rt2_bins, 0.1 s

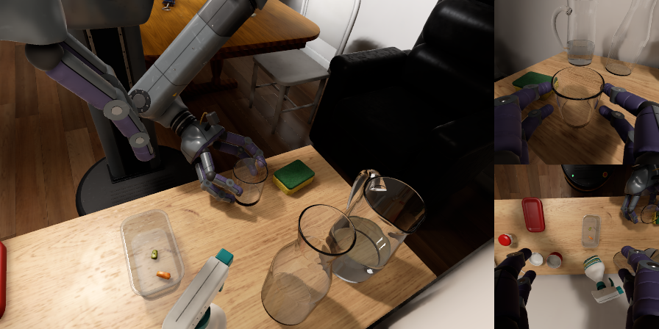R 721 -140 341, 0 0 -100, 0 100 0, 151, tips 22 -87 176, 22 87 176, -22 87 176, -22 -87 176. L 613 172 52, 80 46 -37, 50 -87 0, 85, tips 22 52 176, 22 -52 176, -22 -52 176, -22 52 176. Camera 975 -81 551, -57 40 -71, 47 87 11

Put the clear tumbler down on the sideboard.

0 128 128 128 128 128 128 0 128 128 128 128 128 128 128 128 128 128 128 128 119 123 133 128 128 128 59 128 131 128 128 125 128 128 124 128 128 131 128
